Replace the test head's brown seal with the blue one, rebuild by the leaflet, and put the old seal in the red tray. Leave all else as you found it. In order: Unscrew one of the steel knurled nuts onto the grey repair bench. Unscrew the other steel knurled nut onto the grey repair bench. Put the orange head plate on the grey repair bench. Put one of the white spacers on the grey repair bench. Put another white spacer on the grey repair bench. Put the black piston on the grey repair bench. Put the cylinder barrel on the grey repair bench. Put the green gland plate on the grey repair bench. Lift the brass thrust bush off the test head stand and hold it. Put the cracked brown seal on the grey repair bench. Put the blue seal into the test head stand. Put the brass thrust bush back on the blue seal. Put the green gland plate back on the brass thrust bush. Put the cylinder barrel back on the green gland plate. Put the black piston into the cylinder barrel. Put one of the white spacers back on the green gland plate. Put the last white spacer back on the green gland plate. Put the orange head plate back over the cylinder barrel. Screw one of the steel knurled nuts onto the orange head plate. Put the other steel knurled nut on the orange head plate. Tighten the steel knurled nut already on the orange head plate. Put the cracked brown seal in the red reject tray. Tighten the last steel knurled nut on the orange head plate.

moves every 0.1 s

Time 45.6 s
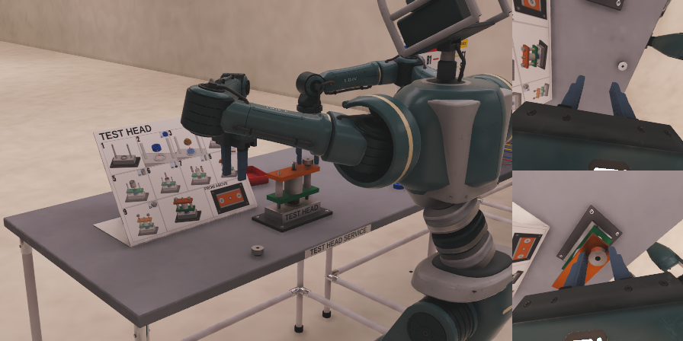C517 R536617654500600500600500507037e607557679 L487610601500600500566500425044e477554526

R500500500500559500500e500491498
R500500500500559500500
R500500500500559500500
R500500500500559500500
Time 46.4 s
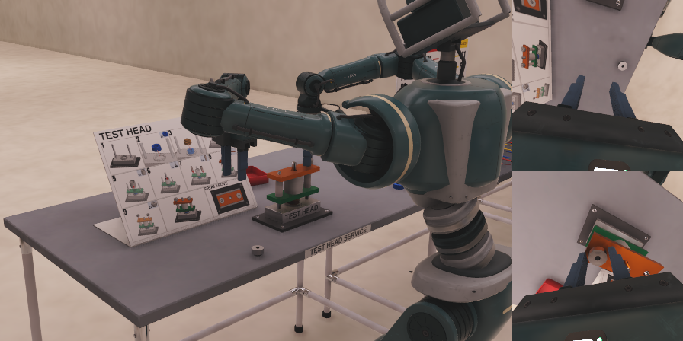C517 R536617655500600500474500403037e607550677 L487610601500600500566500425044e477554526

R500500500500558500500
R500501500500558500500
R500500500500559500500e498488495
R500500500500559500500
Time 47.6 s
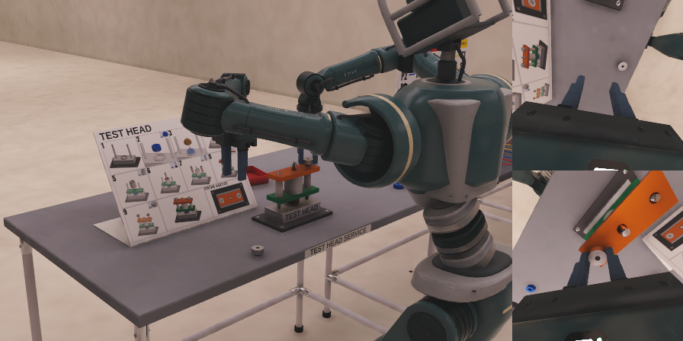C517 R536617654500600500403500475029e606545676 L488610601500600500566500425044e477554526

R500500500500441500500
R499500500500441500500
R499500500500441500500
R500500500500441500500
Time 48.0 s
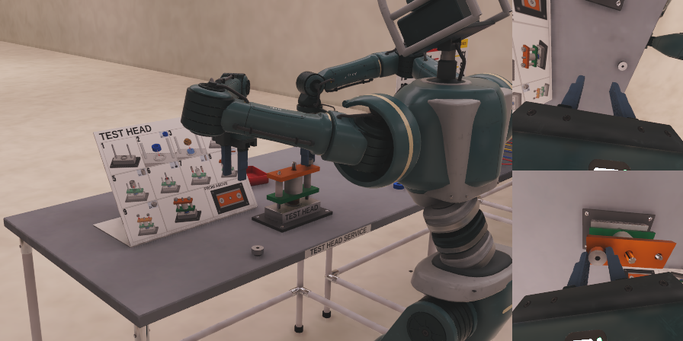C517 R536617654500600500450500414029e607550678 L488610601500600500566500425044e477554526

R500500500500442500500e501505502
R500500500500442500500
R500500500500441500500
R500500500500441500500
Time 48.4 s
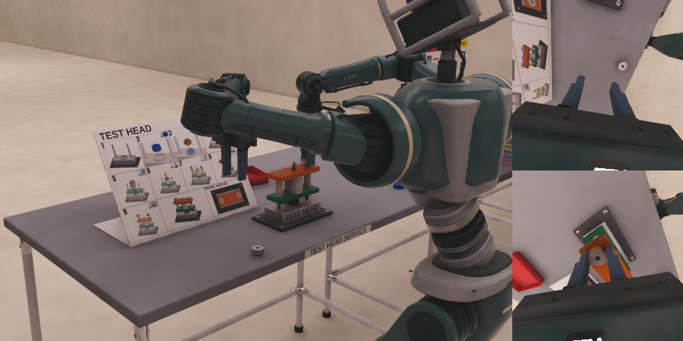C517 R536617654500600500546500411029e607553679 L487610601500600500566500425044e477554526

R500500500500441500500
R500500500500441500500
R500500500500442500500e501504501
R500500500500442500500
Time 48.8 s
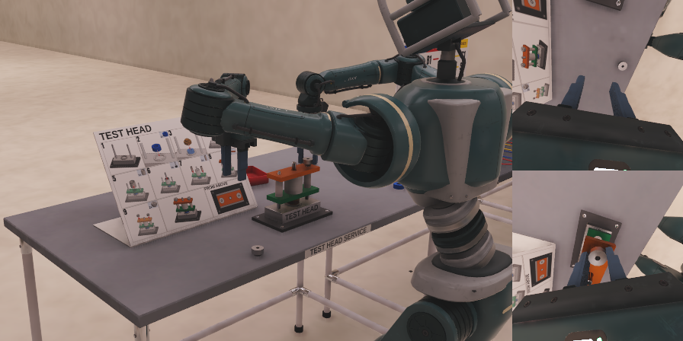C517 R536617654500600500598500480029e607556679 L487610601500600500566500425044e477554526

R500500500500441500500
R500500500500441500500
R500500500500441500500e501503501
R500500500500441500500
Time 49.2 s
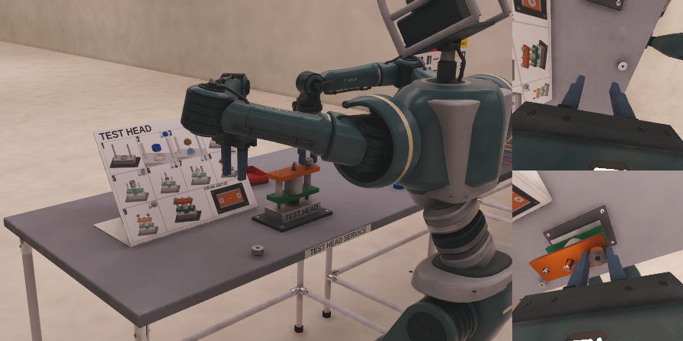C517 R536617654500600500583500555029e607558680 L487610601500600500566500425044e477554526

R500500500500442500500
R500500500500442500500
R500500500500445500500
R500500500500466500500
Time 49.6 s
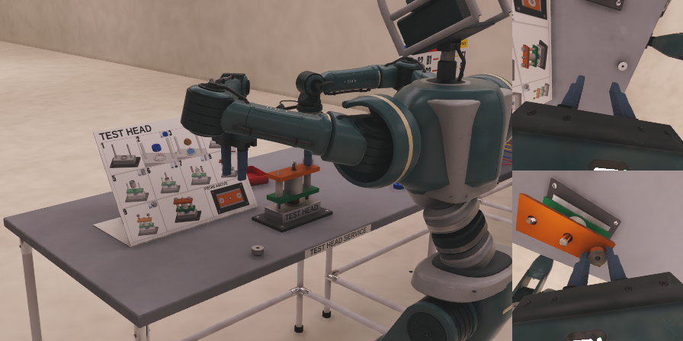C517 R536617654500600500500500600029e607561680 L487610601500600500566500425044e477554526

R500500500500488500500
hold
hold
R500500500500525500510e502495500
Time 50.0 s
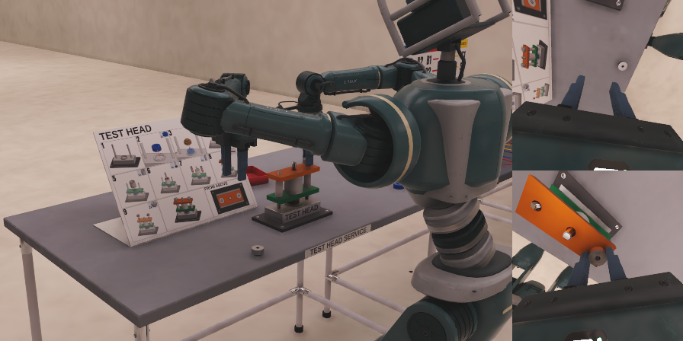C517 R536617654500600500490500599029e607561680 L487610601500600500566500425044e477554526

R500500500500550500508
R500500500500558500500
R500501500500559500500
R500500500500559500500e500494499
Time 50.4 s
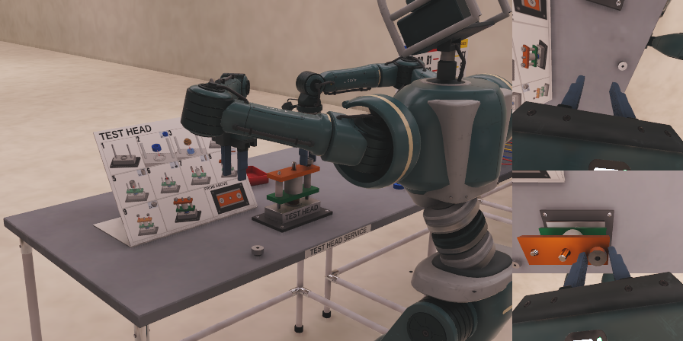C517 R536617655500600501566499575037e607559680 L487610601500600500566500425044e477554526

R499500500500558500500
R499500500500558501500
R500500500500559501500e501493499
R501499500499559500500
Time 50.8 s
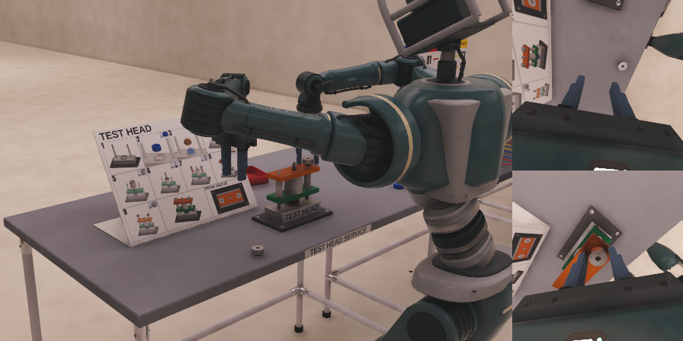C517 R536617655500600501600500496037e607556679 L487610601500600500566500425044e477554526

R500499500499558500500
R500500500500558500500
R500500500500559500500e498491497
R500500500500559500500
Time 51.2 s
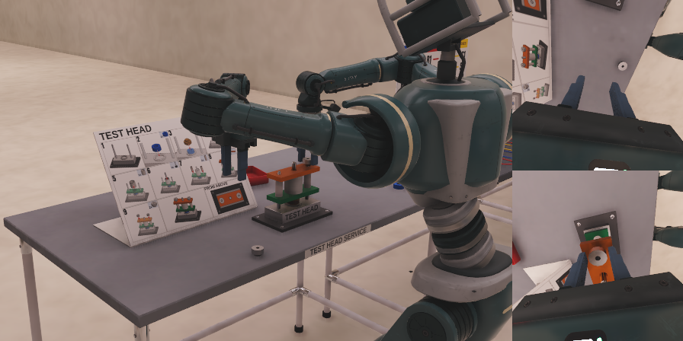C517 R536617655500600500559500419037e607553679 L487610601500600500566500425044e477554526

R500500500500559500500
R500500500500558500500
R500500500500558500500
R500500500500559500500e498490496
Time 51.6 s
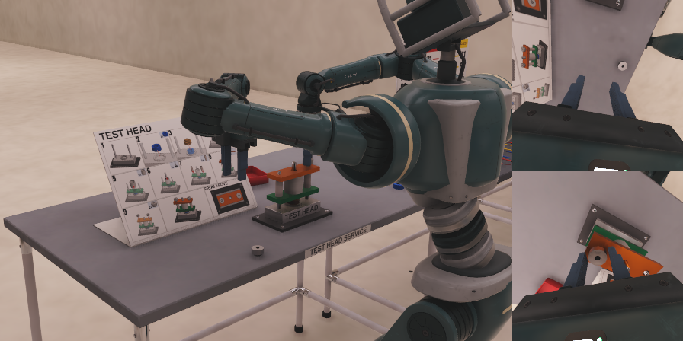C517 R536617655500600500474500403037e607551678 L487610601500600500566500425044e477554526

R500500500500559500500
R500500500500559500500
R500500500500558500500
R500500500500558500500e499489495
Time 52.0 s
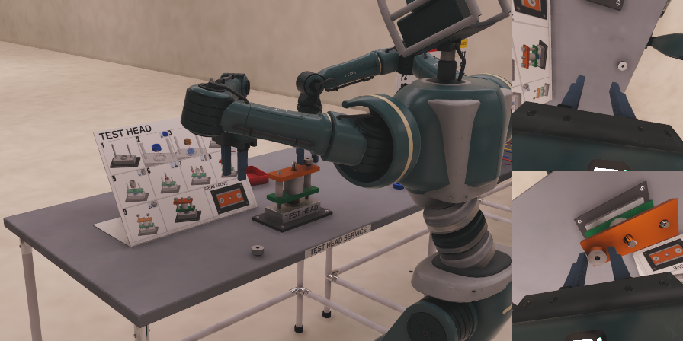C517 R536617655500600500408500460037e606547676 L487610601500600500566500425044e477554526

R500500500500559500500
R500499500500559500500
R500499500500550500463
R500500500500509500500
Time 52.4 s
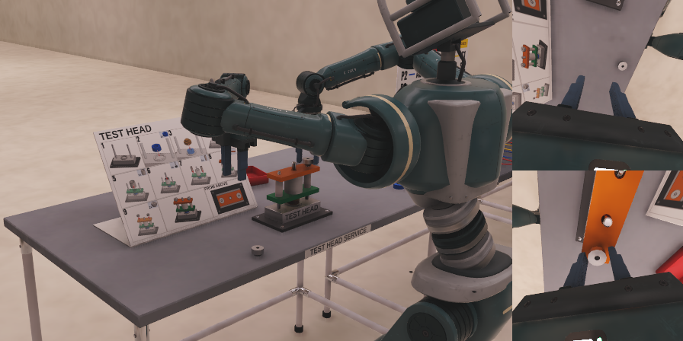C517 R536617655500600500409500542034e606542674 L487610601500600500566500425044e477554526

R500500500500465500500
R499500500500445500500
R499500500500441500500e502509505
R500500500500441500500
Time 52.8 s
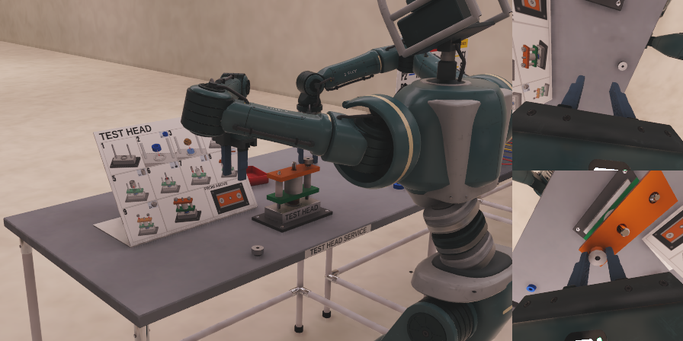C517 R536617654500600501401500486029e606546676 L488610601500600500566500425044e477554526

R500500500500441500500
R500500500500441500500
R500500500500441500500
R500500500500441500500e500506502
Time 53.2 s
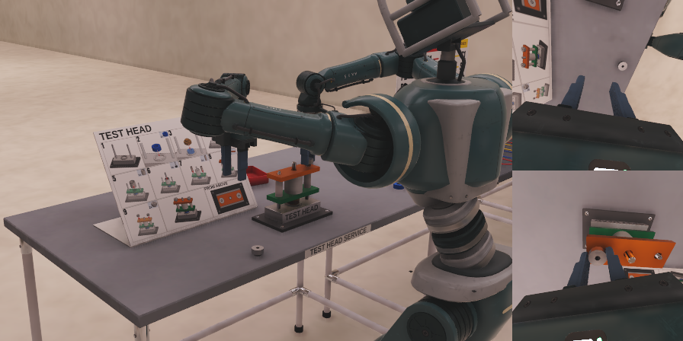C517 R536617654500600500449500414029e607550678 L487610601500600500566500425044e477554526

R500500500500442500500
R500500500500442500500
R500500500500441500500
R500500500500441500500
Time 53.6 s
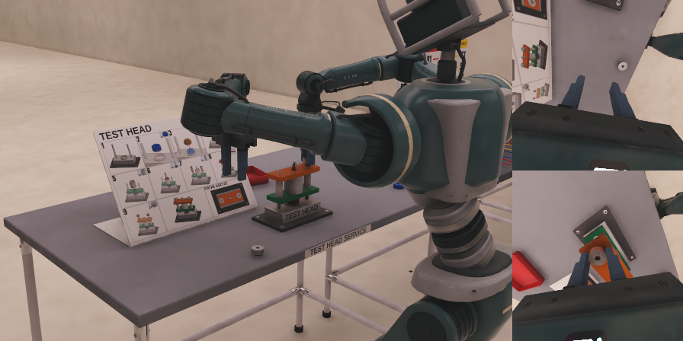C517 R536617654500600500535500406029e607553679 L487610601500600500566500425044e477554526

R500500500500441500500e500505501
R500501500500441500500
R500501500500441500500
R500501500500442500500
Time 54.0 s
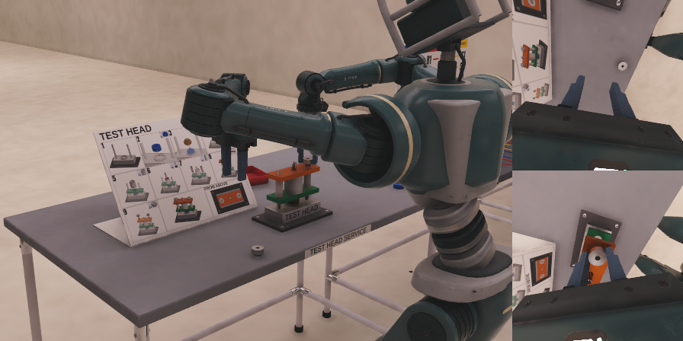C517 R536617654500600500595500470029e607556679 L487610601500600500566500425044e477554526

R500501500500442500500
R500501500500441500500e501503501
R500501500500441500500
R500501500500441500500
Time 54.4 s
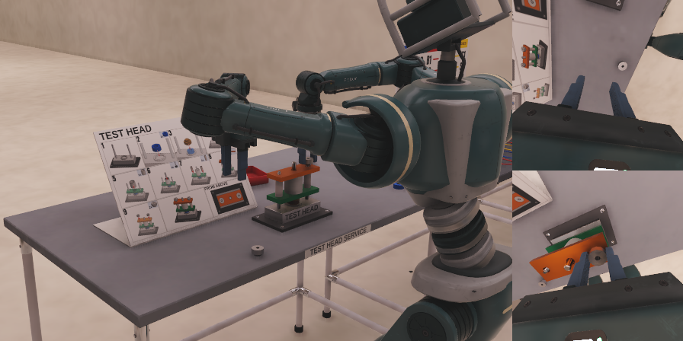C517 R536616654500600500577500564029e607558680 L487610601500600500566500425044e477554526

R500501500500441501500
R500501500500441501500
R500501500500446500500
R500501500500466500500
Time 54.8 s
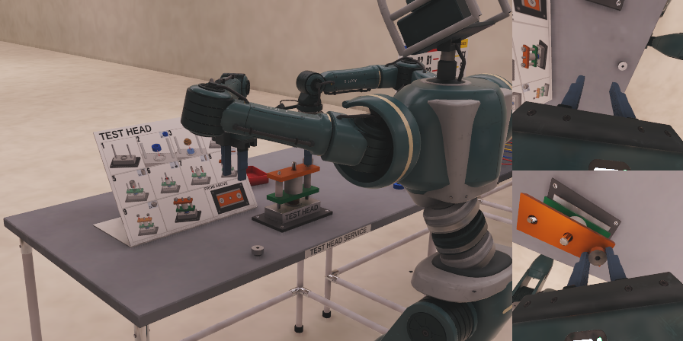C517 R536616654500600500500500600029e607561680 L487610601500600500566500425044e477554526

hold
hold
hold
R500501500500525500510e499496499
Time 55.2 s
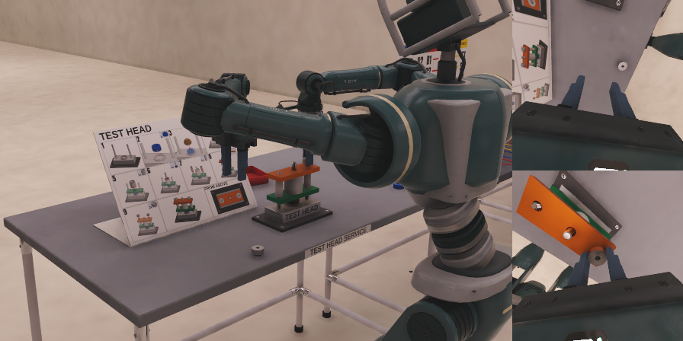C517 R536616654500600500490500599029e607561680 L487610601500600500566500425044e477554526

R500501500500550500508
R500500500500558500500
R500499500500558500500e500493499
R500500500500559500500
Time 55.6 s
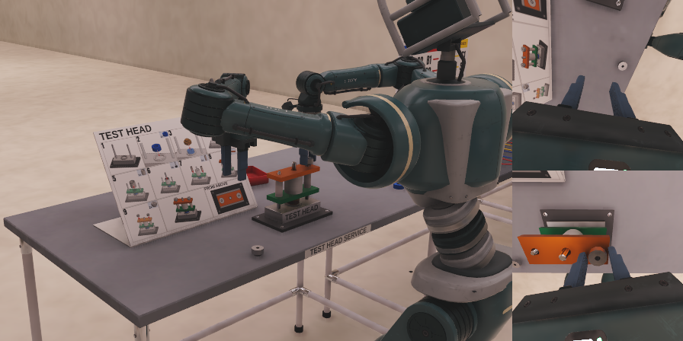C517 R536617655500600501565500576037e607559680 L487610601500600500566500425044e477554526

R499500500499559500500
R499500500499559500500
R500500500500559500500e502492499
R501500500500558500500
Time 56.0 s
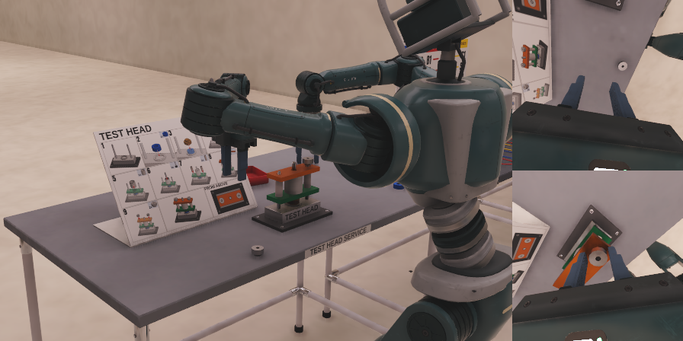C517 R536617655500600500600500496037e607557679 L487610601500600500566500425044e477554526

R500499500500558500500
R500500500500559500500
R500500500500559500500
R500500500500559500500e498491497
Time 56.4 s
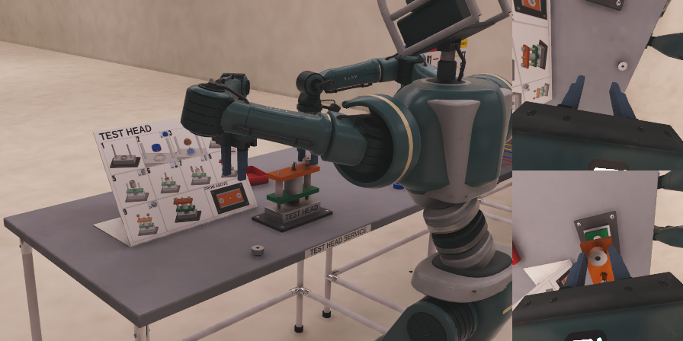C517 R536617655500600500559500419037e607554679 L487610601500600500566500425044e477554526

R500500500500559500500
R500500500500558500500
R500500500500558500500
R500500500500559500500e498490496
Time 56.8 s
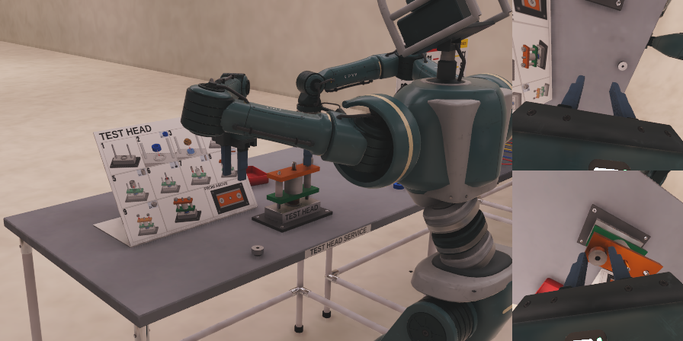C517 R536617655500600500474500403037e607551678 L487610601500600500566500425044e477554526

R500500500500559500500
R500499500500558500500
R500500500500558500500
R500500500500559500500
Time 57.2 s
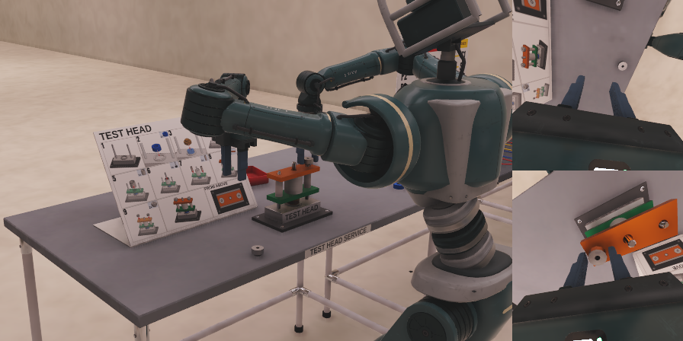C517 R536617655500600500414500450037e607547676 L487610601500600500566500425044e477554526

R500500500500559500500e499488495
R500500500500558500500
R500500500500550500463
R500500500500509500500
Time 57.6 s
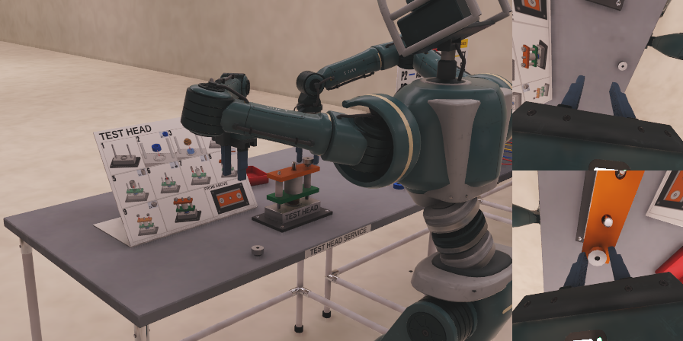C517 R536617655500600500409500542032e606542674 L487610601500600500566500425044e477554526

R500499500500465500500
R499499500500445500500
R499499500500441500500
R500499500500441500500e500508503
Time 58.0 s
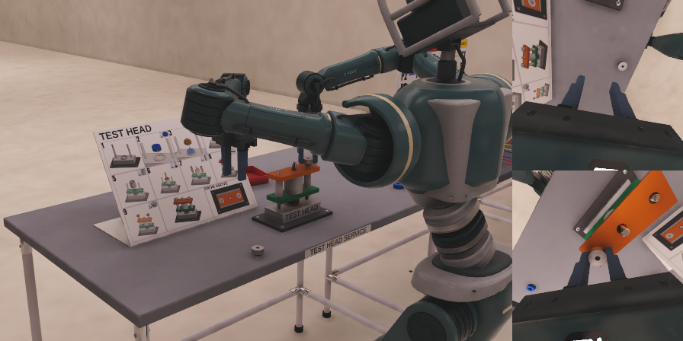C517 R536617654500600500401500486028e606546676 L487610601500600500566500425044e477554526

R500499500500441500500
R500499500500442500500
R500499500500442500500
R500499500500441500500
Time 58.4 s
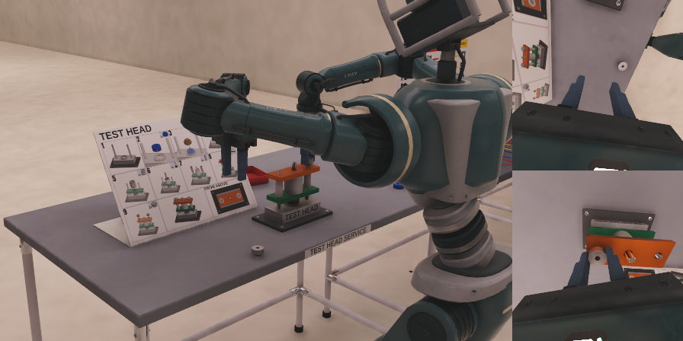C517 R536617654500600500459500409028e607550678 L487610601500600500566500425044e477554526

R500499500500441500500e501506502
R500499500500441500500
R500498500500442500500
R500498500500442500500
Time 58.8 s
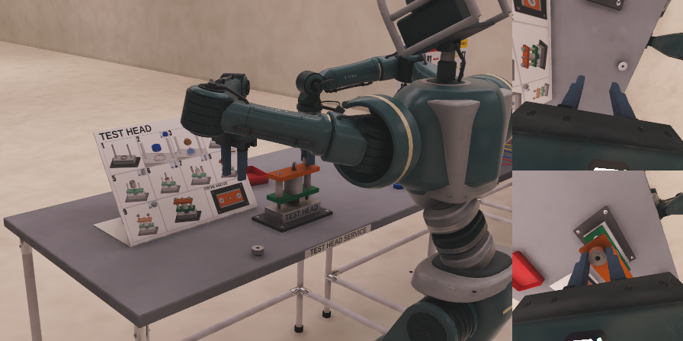C517 R536617654500600500546500411028e607553679 L487610601500600500566500425044e477554526

R500498500500441500500
R500498500500441500500e500503501
R500498500500441500500
R500498500500441500500
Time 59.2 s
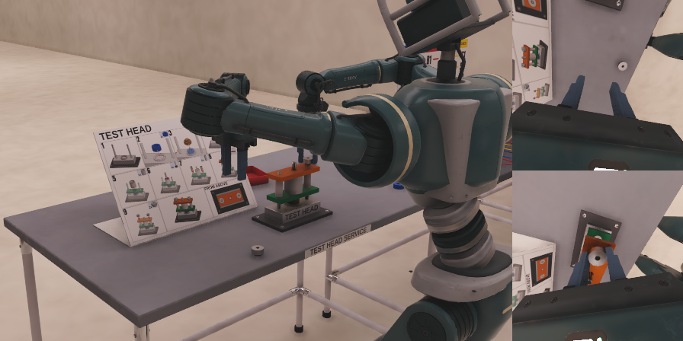C517 R536616654500600500598500480028e607556679 L487610601500600500566500425044e477554526

R500498500500441500500
R500498500500441500500
R500498500500442500500e500501500
R500498500500442500500
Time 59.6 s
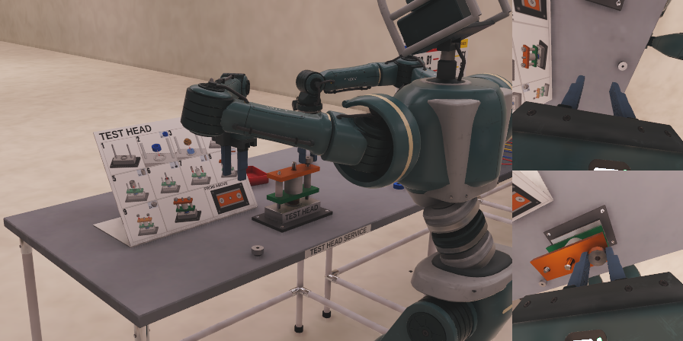C517 R536616655500600500577500564028e607558680 L487610601500600500566500425044e477554526

R500500500500441500500
R500501500500441500500
R500500500500446500500
R500500500500466500500
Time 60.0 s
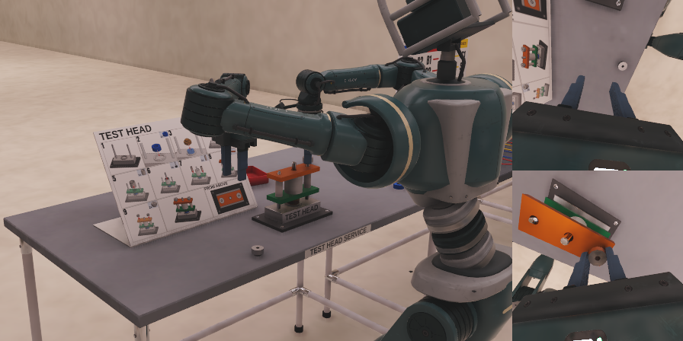C517 R536616655500600500510500600028e607561680 L487610601500600500566500425044e477554526

R500500500500488500500
hold
hold
R505493500500504500500 L506499507500500500526
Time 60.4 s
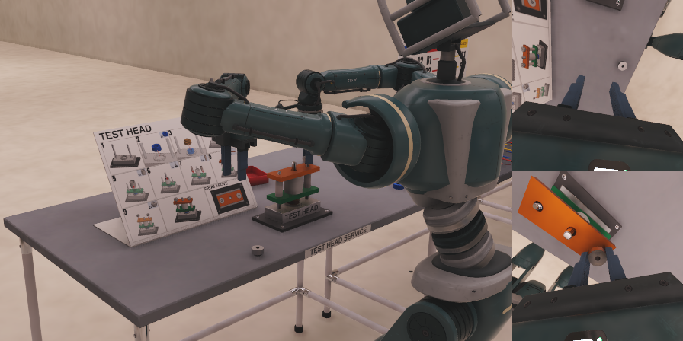C517 R536616655500600500490500599028e607561680 L487610601500600500566500425044e477554526

R511487502500510500500 L513498516
R526493506500523500500 L521496525
R541503508500536500500e538496512 L526495531e503489536
R546510508500545500500e544499512 L529495534
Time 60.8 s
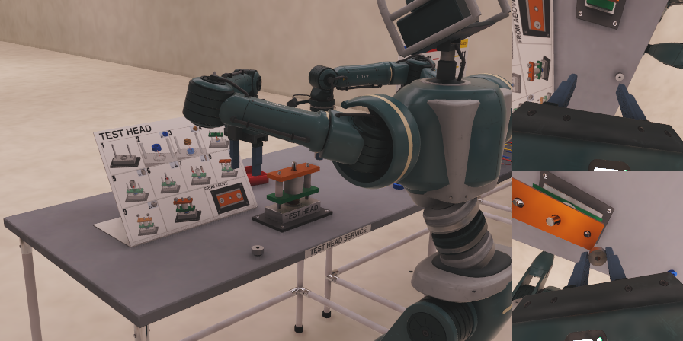C517 R547614657499600501524499597028e618559684 L496609611500600500566500425070e477551538

R544514508499550499500e542502509 L530495535
R540518507499552499500 L529497535
R537519507499553500500 L529498535
R536520506500553500500 L530498535
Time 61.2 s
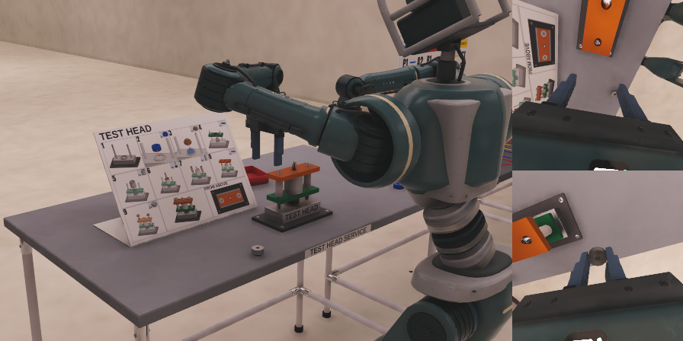C517 R565621659499600500585500552028e636561686 L509607626500600500566500425070e482548556

R535522506500553499500 L530499534e517496539
R534525506500553499500e534509498 L529503534e519497538
R533529506500553500500e534511497 L528506533e519502536
R530535506500551500500e531515496 L522512526e515506528
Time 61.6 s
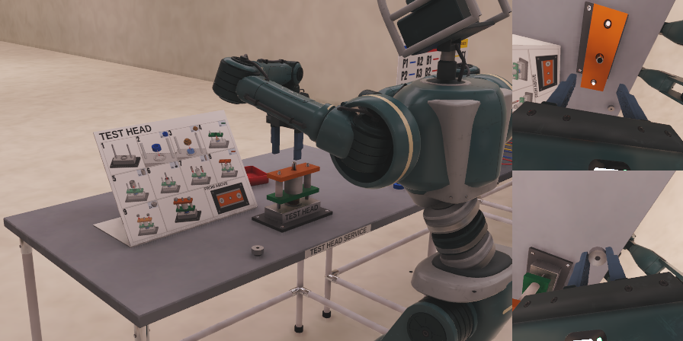C517 R579630662500600500599500484028e651566686 L521608639500600500566500425070e490548573

R526540505500547500500e525518496 L514517517e510508519
R517538503500535500500e514516497 L507522508e504510511
R508532501500522500500 L502524503
R503523500500511500500 L499521500
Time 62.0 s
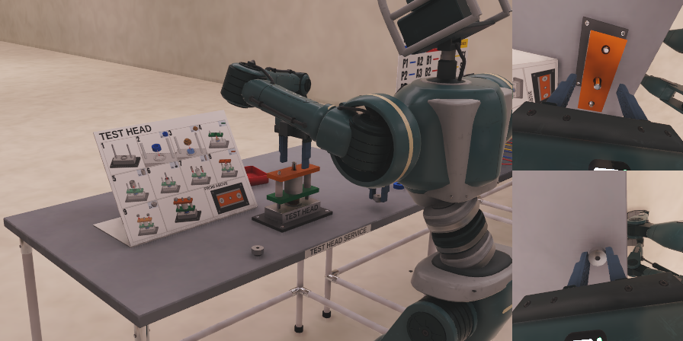C517 R589649663500600500569500428028e658573684 L527617645500600500567500425070e493552579

R501514500 L499515499
R500506500 L500507499
R500501500 L500502500
hold
hold
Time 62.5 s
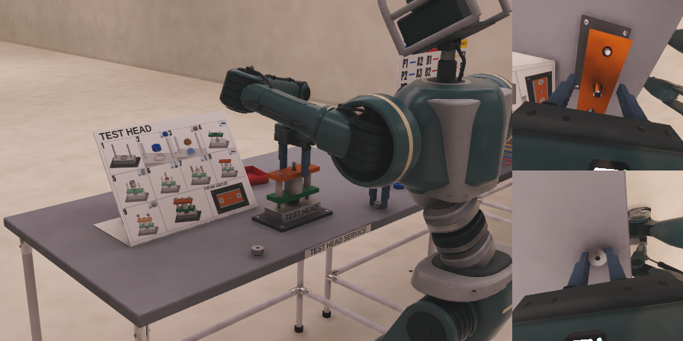C517 R589652663500600500567500426028e657575684 L526621645500600500566500425070e492554579

R500502500500499500516 L500500500500500500460
L500500500500500500460
R500500500500500500500 L500500500500500500460
R500499500 L500499500500500500460
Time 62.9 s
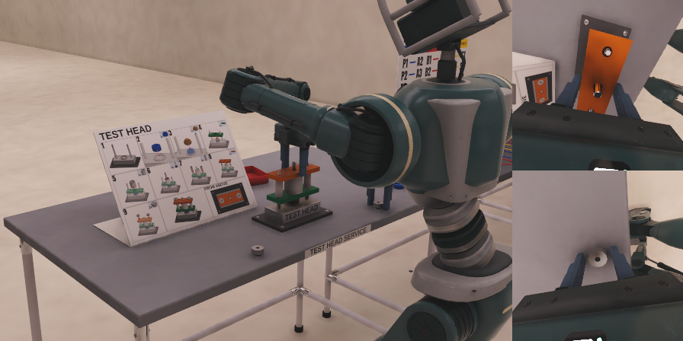C517 R589653663500600500567500426044e657575684 L526621645500600500566500425055e492554579

L500499500500500500490
L500499500500500500490
R500499500 L500498500500500500490
R500493500 L500491500
R499486500 L500482500
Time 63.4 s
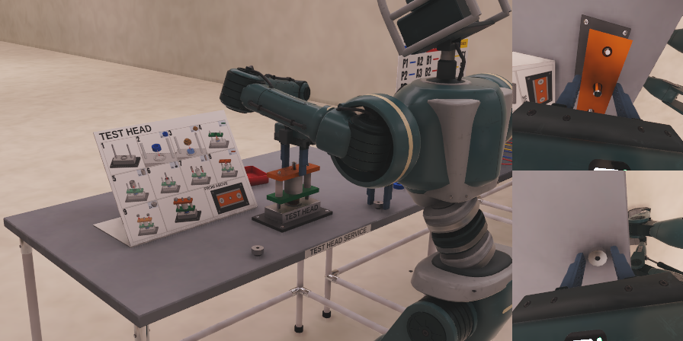C517 R589652663500600500567500426044e658574684 L526621645500600500566500425054e492554579

R498477499 L499473500
R495469499500500500491 L496469497e501483493
R487465498 L483475489
R478463496e478483504 L470485481
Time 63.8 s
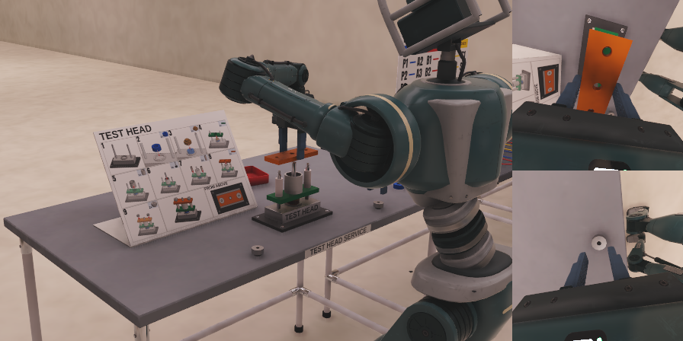C517 R586639663499600500567501426035e657570685 L523609643500600500566500425054e491548575

R470466494e469483505 L461497475
R466469494e465484504 L457506472
R464473494 L457512472
R462476493 L458516473
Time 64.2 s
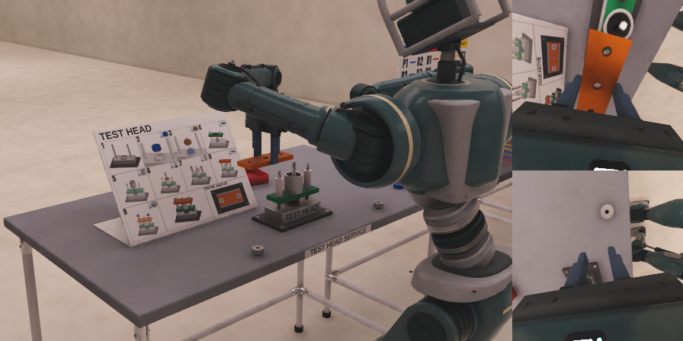C517 R572625661500600500567500426035e642563687 L505610632500600500566500425054e483550560

R461479492 L459520474e487511469
R460481492 L460522474e489512469
R458484493 L461525474e491513472
R458487493 L463529476e493514475
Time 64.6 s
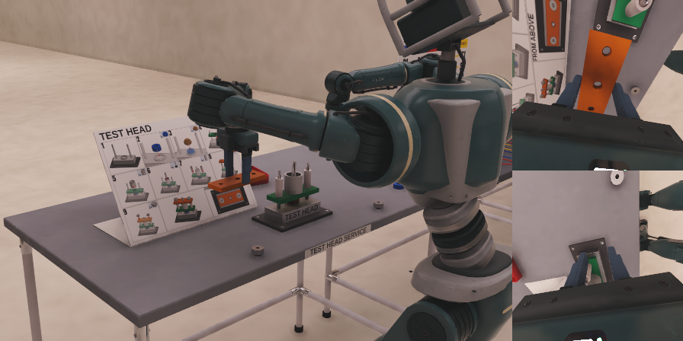C517 R554616658500600500567500426035e623558685 L487620621500600500566500425054e477556547

R458491492 L466532478
R461496493 L469536479
R473508495 L474540483
R487519498 L479543486
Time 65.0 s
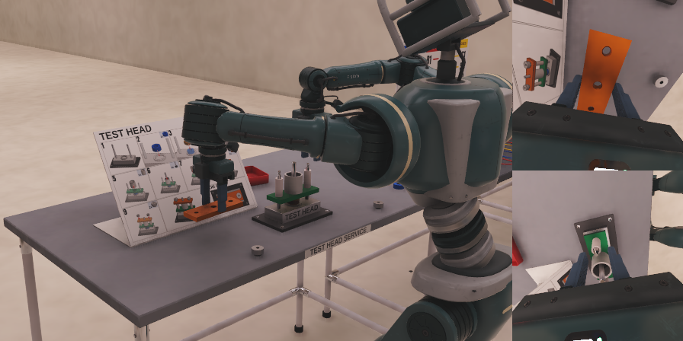C517 R538614655500600500567500426035e608558680 L474634613500600500566500425054e475564539

R496526500 L487539492e499515500
R499525500 L494531497e500509503
R500521500 L499521499
R500515500 L501513500
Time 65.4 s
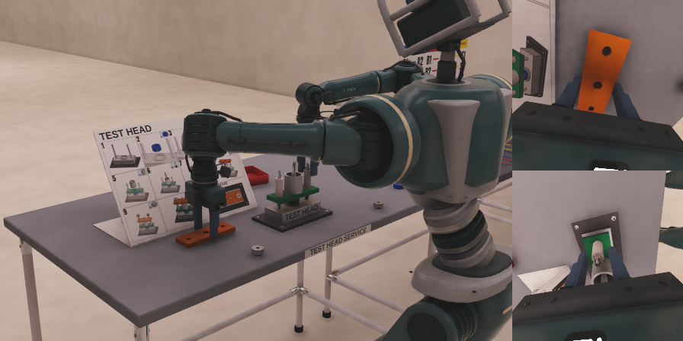C517 R536625655500600500567500426035e606563680 L469651610500600500566500425054e475570540

R500507500 L501506500
R500502500 L500505500500500500500
hold
hold
R500500501500500500465 L500506500500500500516
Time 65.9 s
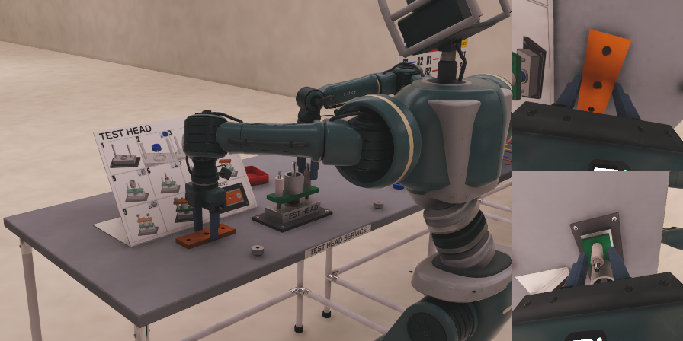C517 R537627654500600500567500426035e606564680 L469652610500600500566500425054e475570540

hold
hold
R500500500 L500500500
hold
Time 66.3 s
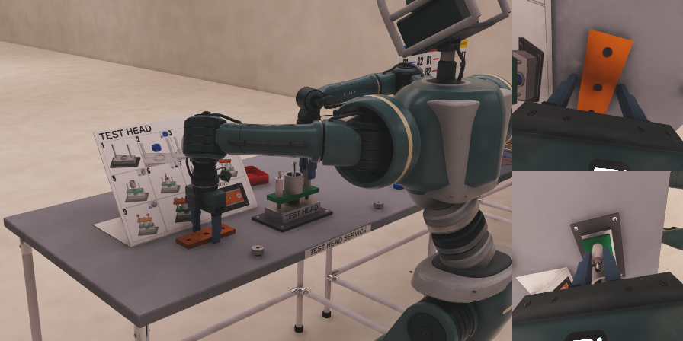C517 R537627655500600500567500426019e607564680 L469653610500600500566500425070e475571540

hold
R499496500 L500497500
R500488500 L500491500
R500478500 L501484500
